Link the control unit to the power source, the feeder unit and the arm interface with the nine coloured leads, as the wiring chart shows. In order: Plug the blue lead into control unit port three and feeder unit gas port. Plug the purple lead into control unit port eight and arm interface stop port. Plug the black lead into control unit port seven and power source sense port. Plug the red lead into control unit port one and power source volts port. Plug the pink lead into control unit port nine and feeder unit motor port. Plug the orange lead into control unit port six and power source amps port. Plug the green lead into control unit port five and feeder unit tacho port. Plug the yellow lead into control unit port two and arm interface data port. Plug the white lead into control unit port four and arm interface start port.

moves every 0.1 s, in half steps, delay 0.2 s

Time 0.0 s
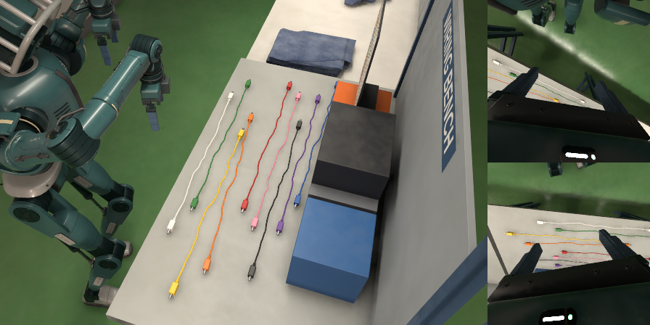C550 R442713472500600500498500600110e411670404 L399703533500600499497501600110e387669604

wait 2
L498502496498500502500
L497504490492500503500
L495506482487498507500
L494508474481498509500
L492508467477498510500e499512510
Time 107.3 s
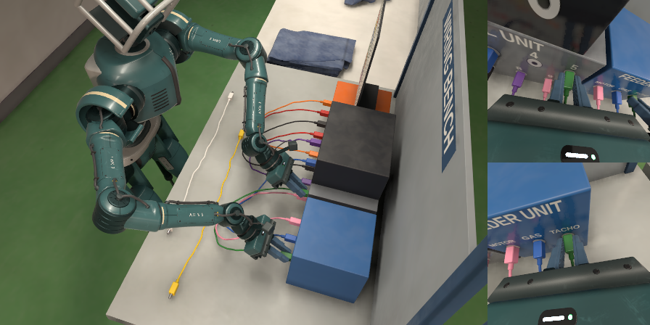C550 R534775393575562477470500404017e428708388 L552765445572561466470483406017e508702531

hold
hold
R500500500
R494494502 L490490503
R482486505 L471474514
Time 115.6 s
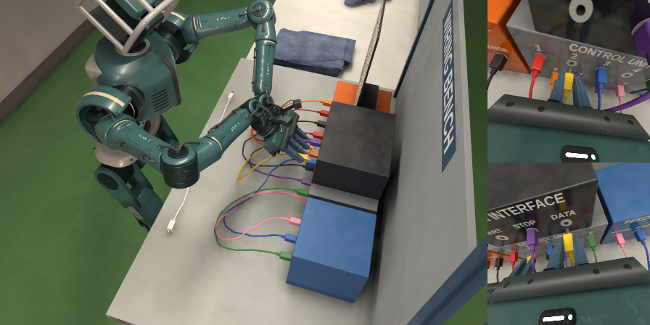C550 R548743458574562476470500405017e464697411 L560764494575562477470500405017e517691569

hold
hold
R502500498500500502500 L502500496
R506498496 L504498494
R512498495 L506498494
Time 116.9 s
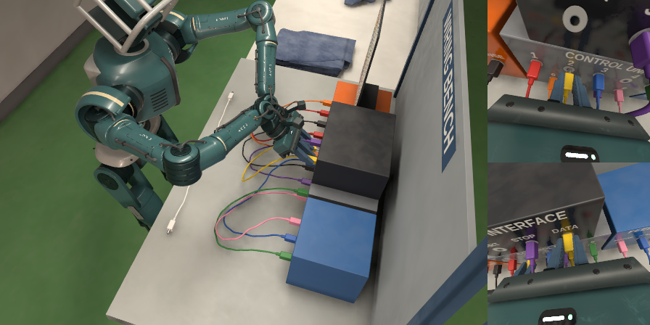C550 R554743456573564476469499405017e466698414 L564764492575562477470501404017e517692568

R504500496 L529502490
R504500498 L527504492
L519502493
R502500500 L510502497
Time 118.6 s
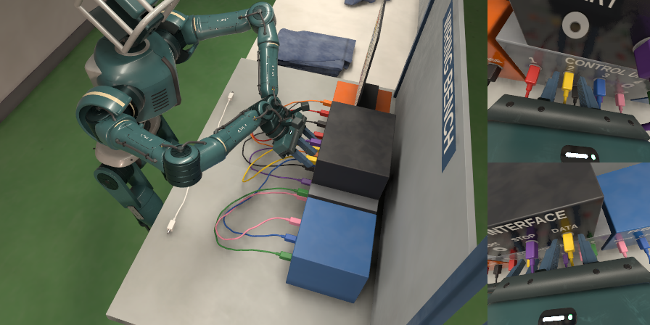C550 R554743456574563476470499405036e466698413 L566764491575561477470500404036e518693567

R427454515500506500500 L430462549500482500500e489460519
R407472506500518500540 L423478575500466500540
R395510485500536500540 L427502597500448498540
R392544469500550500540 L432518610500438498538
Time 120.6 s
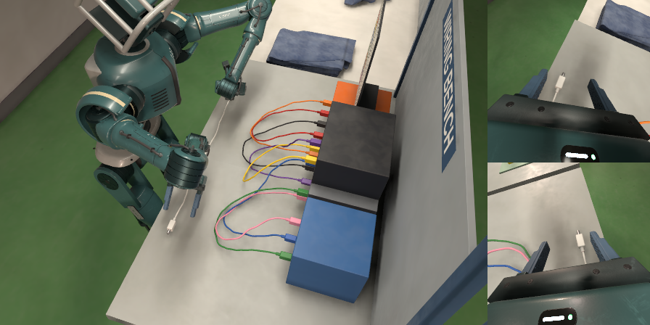C550 R452780432476562425405500531078e466702413 L494778583507562579600499492078e516701594

R490506497 L500506500
R496502500500502500500
hold
hold
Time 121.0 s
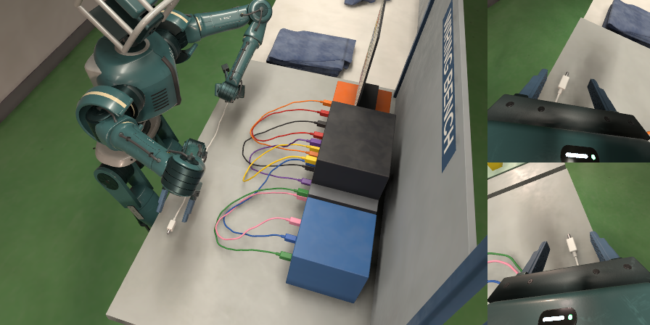C550 R447783431469562427408500539078e465704411 L493782584504562579600500494078e516705595

R500500500500500500460 L500500500500500500460
R500500500500500500460
R500500500500500500460
R502500500500500500466
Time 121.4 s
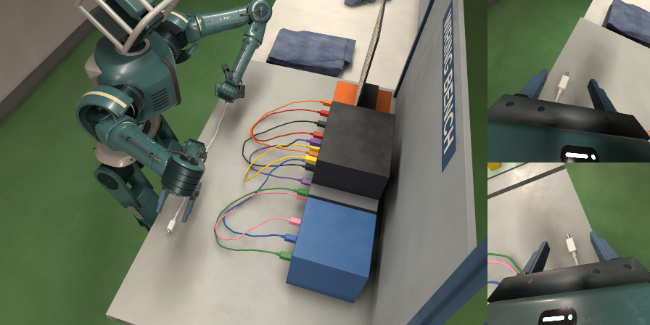C550 R447783431469561427408501540071e465705411 L493782584504562579600500494070e516705595

hold
R500500500
hold
hold
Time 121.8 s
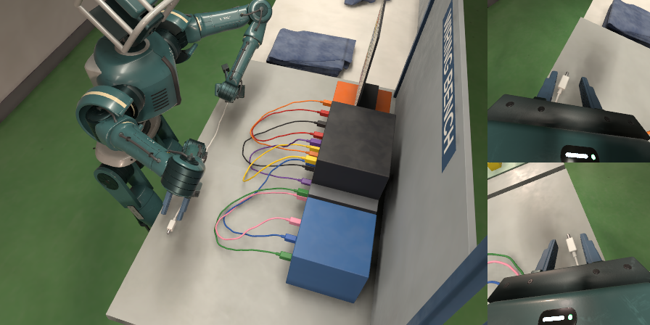C550 R447783431469561428408501540038e465705411 L493782584504562579600500494038e516705595

hold
hold
R500504498 L500504502
R497522492500498500500 L495524510500496500500
R493542485500496500500 L493546518500494500500
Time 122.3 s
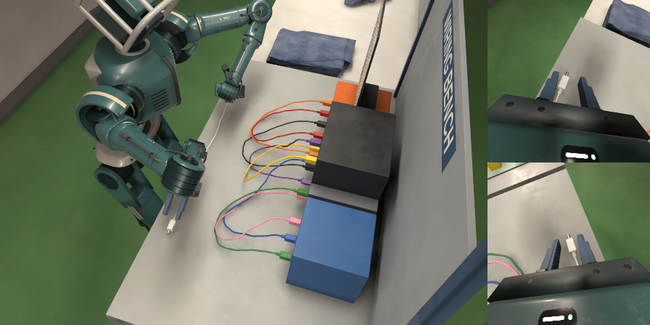C550 R447783431469561427408501540033e465705410 L493782584504562579600500494038e516705595

R493546487 L495550514500494500500
R499540492500498500500 L495542508
R500524498 L498526502
hold
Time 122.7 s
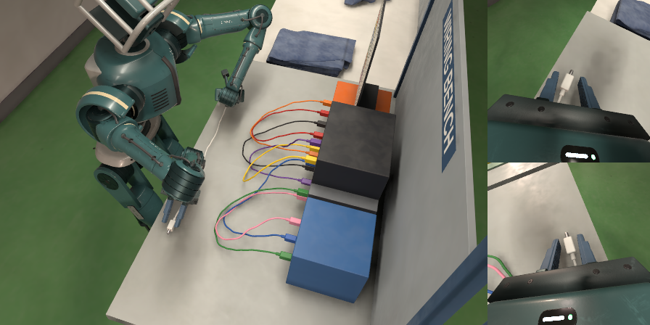C550 R446791429470561427408500538033e465709410 L492791587501561579600500498038e516710596

R500500500
R500500500500500500467 L500498500500500500462
hold
L500500500
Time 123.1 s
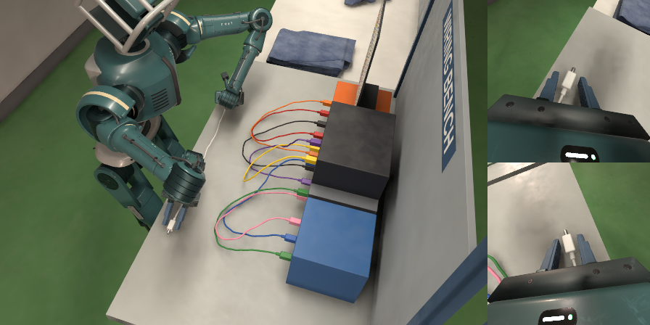C550 R446793428471561427407500538033e465712411 L492793587501561579600500498038e517712595

hold
hold
hold
hold
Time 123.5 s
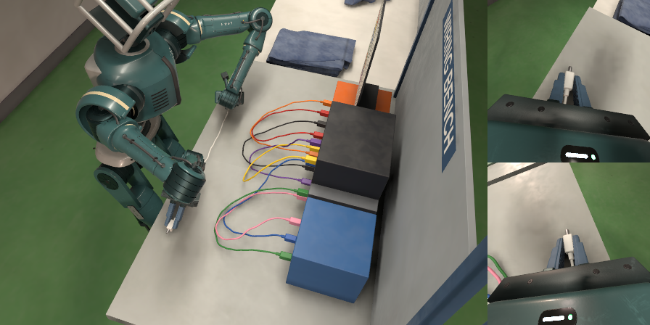C550 R446793429470561427407500538017e466712411 L492793587501561579600500498017e517712595

hold
R504486498502496500500 L506486498500504500500
R510472499502490500500 L514470495498510500500
R516464499500486500500 L523462490500516500500
R524462500498484500500 L529460486500518500500
R534456500500482500500e503454510 L537458483500522500500
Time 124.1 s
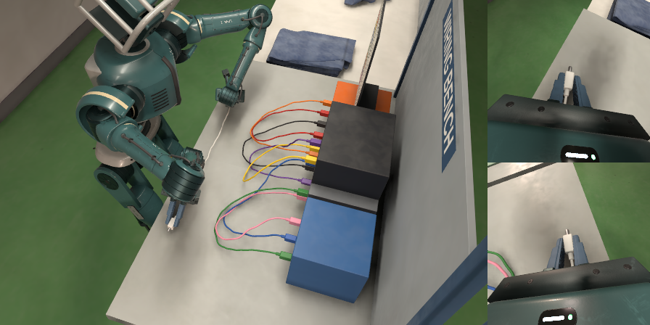C550 R448788428475562426405500532017e465707411 L494787586507562578600500491017e516708595

R542454501500478500500 L546456479500528500500
R548452503500472500500 L554454474502532500500
R554450508500470500500 L558454470502534500500
R557450514498470500500 L556458470500534500500e493452489
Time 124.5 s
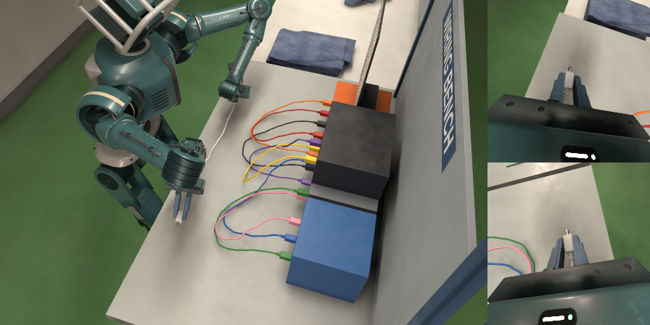C550 R457778429488562423401500515017e465697413 L504778581522562575596500471017e516699594

R557452520498470500500 L554460472500532500500
R556454528500468500500 L554462470500532500500
R556456534500468500500 L554462470500532500500
R558458538500468500500 L554462470500532498500
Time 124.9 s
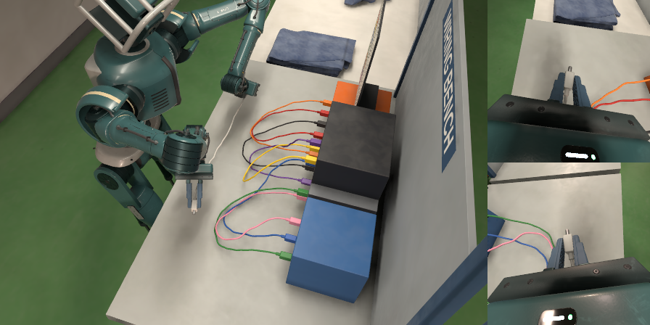C550 R468769432504562421400500495017e466690416 L515770575538562569587501451017e514692593

R559460542500466500500 L552464470500532498500
R561462550500464500500 L548464465500532500500
R560464556500464500500 L545462463500532500500
R560464560500466500500 L543460461500534500500
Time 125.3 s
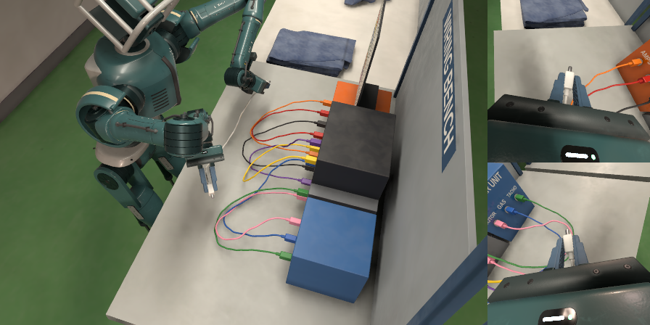C550 R482759443526562426406500467017e467681423 L528761568556562556571500429017e511683595

R562466564500464498500 L541460459500534500500
R562474562500464498500e506478532 L537464456500534500500e486492523
R562484560502464500500e504484528 L535466454500534500500e490504525
R564494557502466500500e506492522 L533466450500534500500e496514526
